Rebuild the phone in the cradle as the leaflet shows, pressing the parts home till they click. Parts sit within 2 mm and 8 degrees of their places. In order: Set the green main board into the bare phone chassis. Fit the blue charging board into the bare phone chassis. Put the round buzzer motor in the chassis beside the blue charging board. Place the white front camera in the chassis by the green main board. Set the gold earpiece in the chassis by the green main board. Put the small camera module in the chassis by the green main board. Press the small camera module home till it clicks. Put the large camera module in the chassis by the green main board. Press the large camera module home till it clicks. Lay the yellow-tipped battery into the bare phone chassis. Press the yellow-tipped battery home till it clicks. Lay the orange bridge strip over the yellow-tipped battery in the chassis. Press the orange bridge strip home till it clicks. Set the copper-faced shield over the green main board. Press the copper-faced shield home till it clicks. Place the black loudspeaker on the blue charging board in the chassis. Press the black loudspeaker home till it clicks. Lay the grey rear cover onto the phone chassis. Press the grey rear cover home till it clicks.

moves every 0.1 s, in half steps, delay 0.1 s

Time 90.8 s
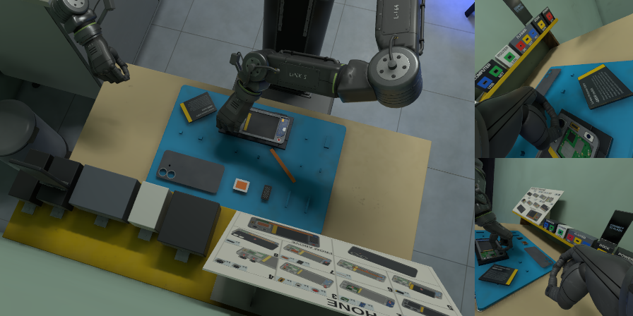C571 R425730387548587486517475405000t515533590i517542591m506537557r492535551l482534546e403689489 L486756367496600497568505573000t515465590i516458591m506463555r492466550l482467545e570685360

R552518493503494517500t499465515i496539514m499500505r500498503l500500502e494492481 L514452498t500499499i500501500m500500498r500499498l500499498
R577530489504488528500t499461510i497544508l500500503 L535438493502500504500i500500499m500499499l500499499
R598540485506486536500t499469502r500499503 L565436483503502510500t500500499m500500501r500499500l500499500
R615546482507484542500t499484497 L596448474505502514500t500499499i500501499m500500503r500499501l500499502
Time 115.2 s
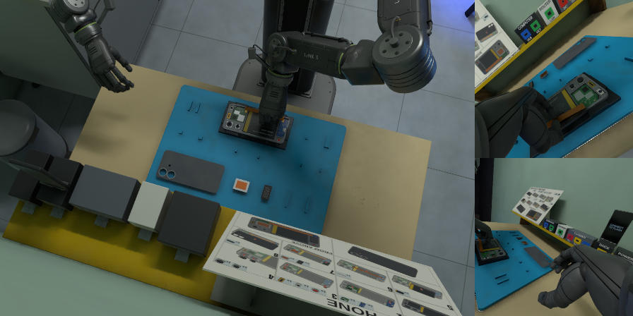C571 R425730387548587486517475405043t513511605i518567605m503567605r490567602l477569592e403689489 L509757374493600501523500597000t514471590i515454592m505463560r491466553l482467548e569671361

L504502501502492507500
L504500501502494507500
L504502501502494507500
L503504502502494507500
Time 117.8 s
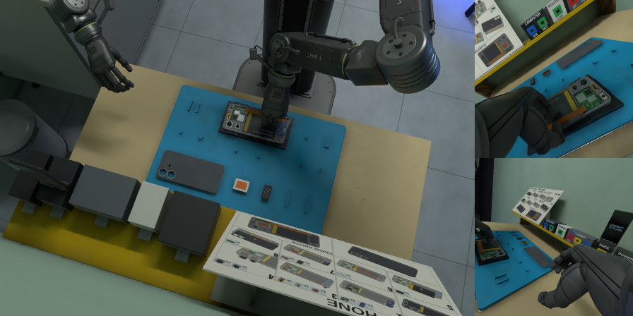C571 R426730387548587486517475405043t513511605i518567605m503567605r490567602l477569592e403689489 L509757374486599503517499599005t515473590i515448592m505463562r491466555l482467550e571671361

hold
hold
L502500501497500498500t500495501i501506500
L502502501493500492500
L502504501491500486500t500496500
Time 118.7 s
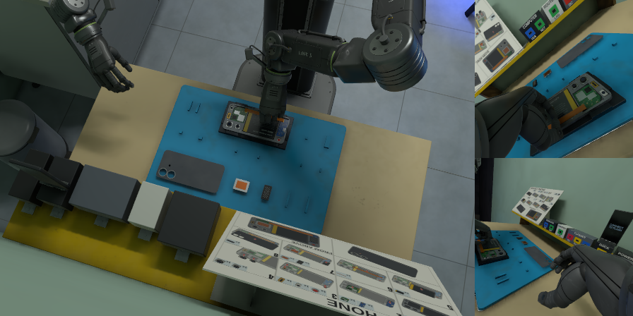C571 R425730387548587486517475405043t513511605i518567605m503567605r490567602l477569592e403689489 L509757374496600497517504598000t515468591i516457592m505463562r491466556l482467550e565670362

L502512501t500496500
L502514501t500498498i500503498m500500499r500500499
L502516501t500498498i500504498m500500498r500500498l500499498
L503518502t501496497i501506497m500500497
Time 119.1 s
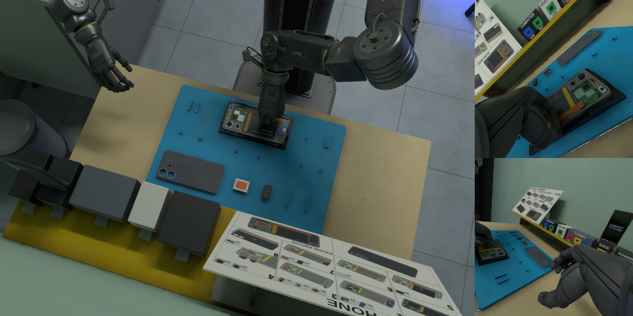C571 R426730387548587486517475405043t513511605i518567605m503567605r490567602l477569592e403689489 L509759374499600495516505599000t514466590i516457591m505463562r491466555l482467550e561670363

L503520502t502489494i502511493r500500497
Lt503484490i503515489m500500497l500500498
Lt503484491i503515490r500500498
L503506500m500500497r500500498l501499498
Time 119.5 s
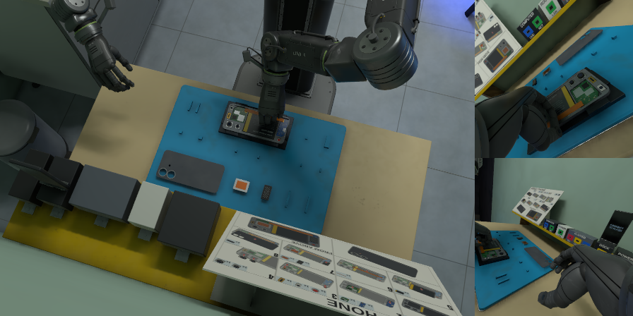C571 R426730388548587485517475405043t513511605i518567605m503567605r490567602l477569592e403689489 L509760374499600495516506599000t514466589i517458590m505463558r491466552l482467547e561671363

L503494500r500500498l501499498
L503482500m500500497r500500498e495476506
L503476502r500500498l500500498e494466508
L502476504m500500498r500499498e494468508
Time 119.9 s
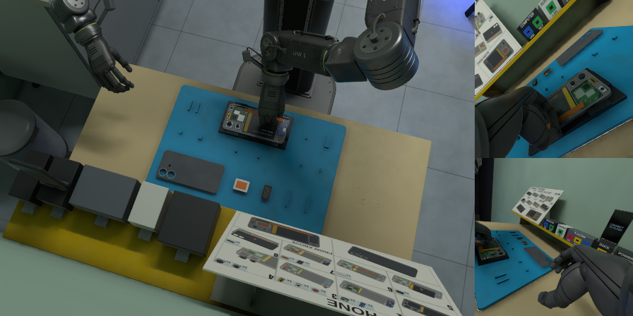C571 R425730387548587486517475405043t513511605i518567605m503567605r490567602l477569592e403689489 L509759373499600495516505599000t514466590i516459591m505463555r492466550l482466545e561671363

L504486505m500499498l500500498
Lr500499499l500499499
Lr500499499
Lr500499499
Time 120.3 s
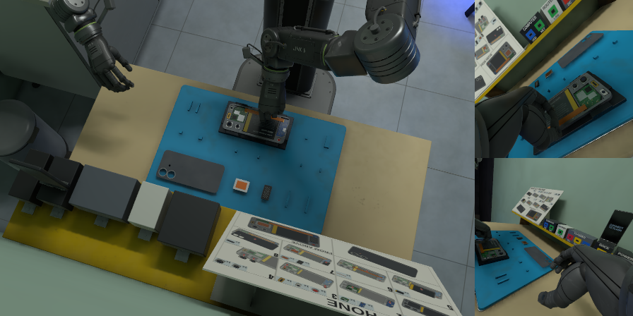C571 R425730388548587486517475405043t513511605i518567605m503567605r490567602l477569592e403689489 L509756374499600495516505599000t514466590i516458591m505462553r492466548l482465543e561667364

hold
Lt502488493i502511493m500499498r500499498l500499498e492490504
Lt501494496i501506496e479474512
L502498501500502500500t501498499i501501499e467460521
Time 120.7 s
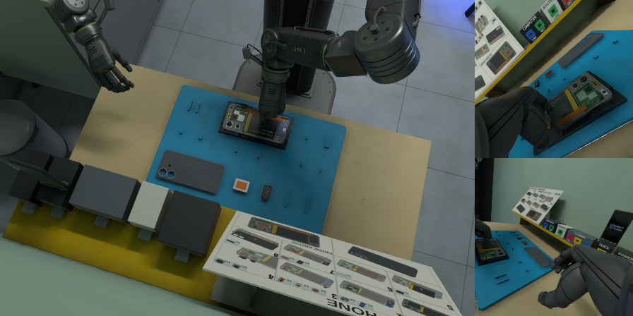C571 R426730387548587486517475405043t513511605i518567605m503567605r490567602l477569592e403689489 L509756374499600495516505599000t514466590i516459591m505462552r492464547l482464542e560666364

L499486494500508500500t500502500i500497500m500501501r500500501l500501501e489460515
L496472485500516500500t499511501i498486501m500501504r500502503l500501503e517462507
L488468462501542498500t498520501i497477501m500501507r500502505l501503507e567484490
L480474433502570497500t499519500i497478500m500501509r500501508l501502505e611512477
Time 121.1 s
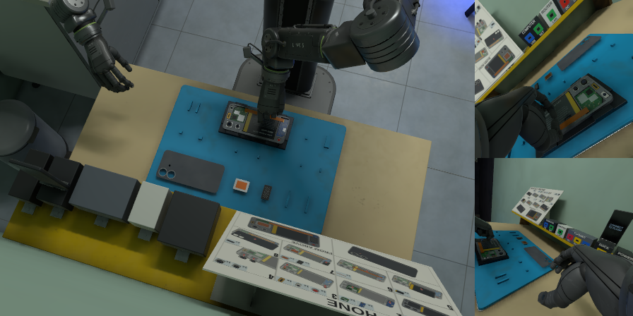C571 R425730387548587486517475405043t513511605i518567605m503567605r490567602l477569592e403689489 L508754372499600495522505598002t514471591i516451592m505462553r492465548l481465543e558660366

L473486408504596495500t500514500m500501507e643540471
L469494393504610495500t500506499r500500504l500500501e635552477
L471498394501610498500m500500502l500500501e598544488
L472498406500600500500r500500501e548522495
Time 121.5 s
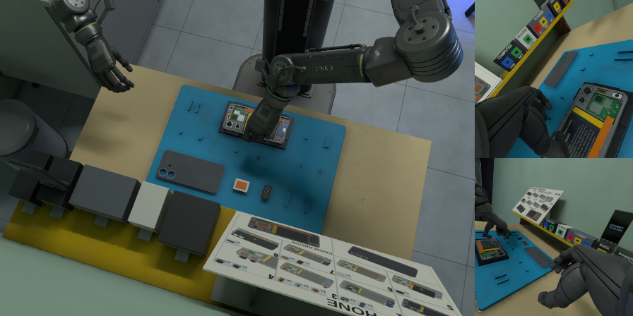C571 R426730387548587486517475405043t513511605i518567605m503567605r490567602l477569592e403689489 L504752358501600499568500574027t513488591i514433591m505463561r492466555l482467548e578663363

L475500420502590501500i499501500l500500501e484478505
L479500437502572501500l500500501e443452513
L479494447499552504500l500500501e442460512
L481490459496536505500l500500501e494518495
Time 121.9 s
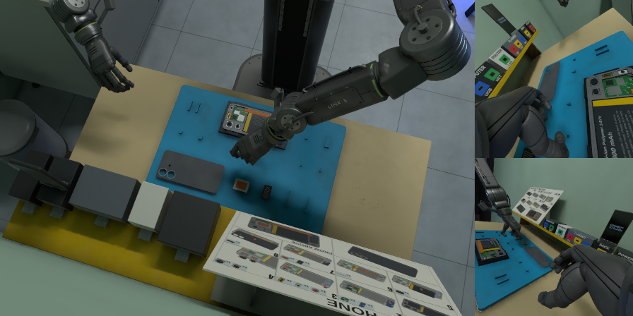C571 R426730387548587486517475405043t513511605i518567605m503567605r490567602l477569592e403689489 L500753346502600501595498532027t513488590i513433591m505463562r492466556l482467549e580662363

L487492463496530505500e536572482
L495496469499528502500e554602477
L500498470500530500500
L496498472500530500500
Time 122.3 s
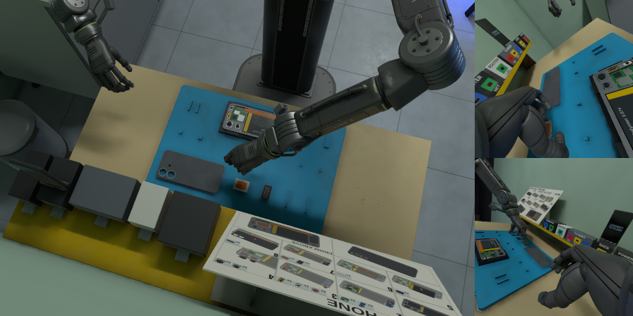C571 R426730387548587486517475405043t513511605i518567605m503567605r490567602l477569592e403689489 L497752339500600499599500515027t513488590i513434591m505463562r492466556l482467550e581669361

L492498474502530501500
L488506462500540500500
L484516444501558498500
L486530445502560501500
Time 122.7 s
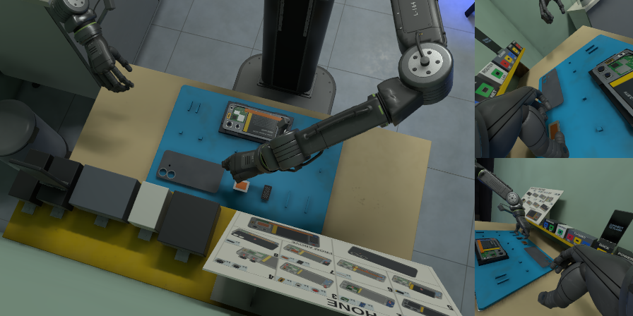C571 R425730388548587485517475405043t513511605i518567605m503567605r490567602l477569592e403689489 L495752333501600499600499495027t513488590i513434591m505463562r492466556l482467550e583681360

L489538465503544502500
L496536485500522503500
L502524497
L504512501
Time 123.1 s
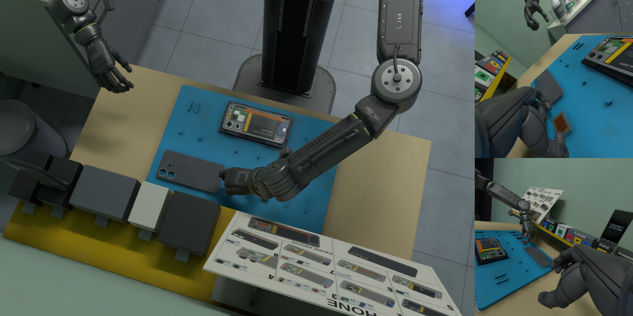C571 R425730387548587486517475405043t513511605i518567605m503567605r490567602l477569592e403689489 L493758327500600501596500472027t513488590i513434591m505463562r492466556l482467550e573694361

hold
hold
L502500501
hold
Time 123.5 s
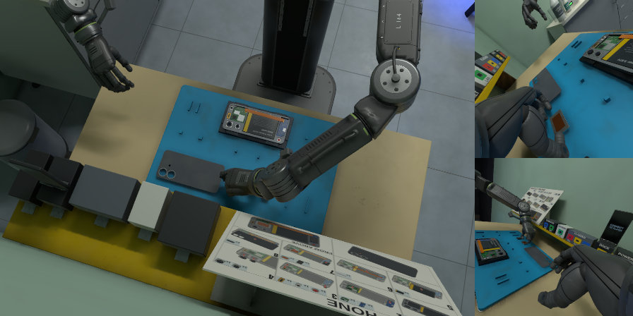C571 R426730387548587486517475405043t513511605i518567605m503567605r490567602l477569592e403689489 L494759327500600500596500472027t513488590i513434591m505463562r492466556l482467550e572696361

hold
hold
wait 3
L502508501
L503516500
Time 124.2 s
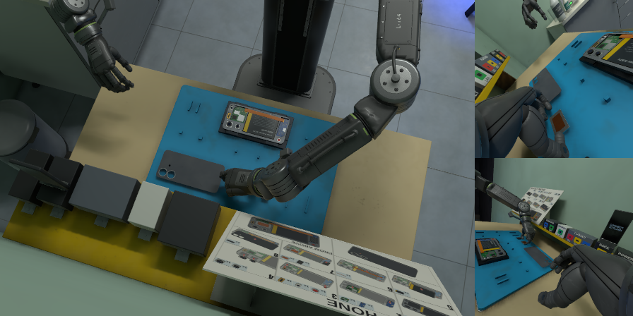C571 R425730387548587486517475405043t513511605i518567605m503567605r490567602l477569592e403689489 L493759327500600500596500472027t513488590i513434591m505463562r492466556l482467550e572696361

hold
L502508501
hold
hold
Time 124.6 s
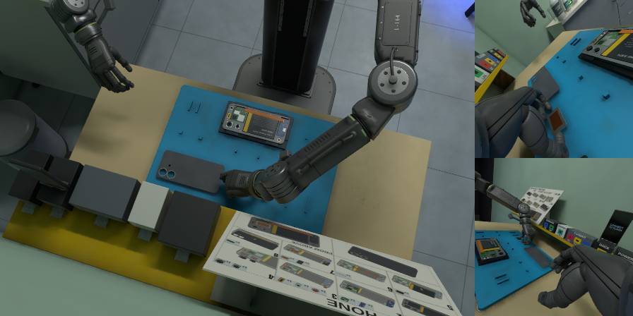C571 R425730387548587486517475405043t513511605i518567605m503567605r490567602l477569592e403689489 L493761327500600500596500472027t513488590i513434591m505463562r492466556l482467550e571697361

hold
Lt500498500i500503500
Lt501496500i501505500
Lt501496500
Lt501496500i501505500
Li500505500
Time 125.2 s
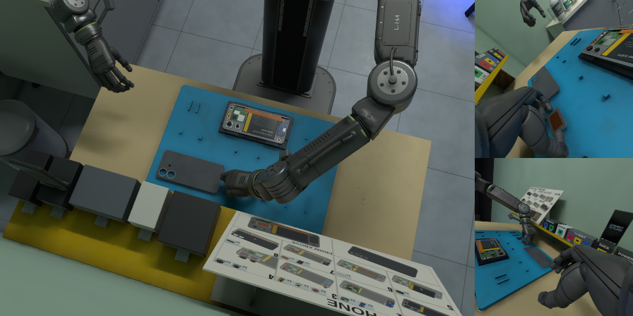C571 R425730387548587486517475405043t513511605i518567605m503567605r490567602l477569592e403689489 L493761327500600500596500472022t513485590i514438592m505463562r492466556l482467550e571697361

Li500505500
Lt500501500i500501500
Lt500499499i501503498m500500498r500500498l501500499
Lm500500497l501500498
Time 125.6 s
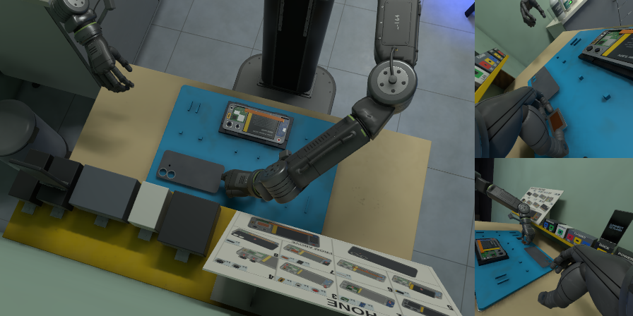C571 R425730387548587486517475405043t513511605i518567605m503567605r490567602l477569592e403689489 L493761327500600500596500472020t514485591i514440592m505463562r492466556l482467550e571697361

L503492502t500496499i501505499r500500497
L503482502m500500497l500500498
L503470502m500500497r500500498l500500498
L504460505r500500498
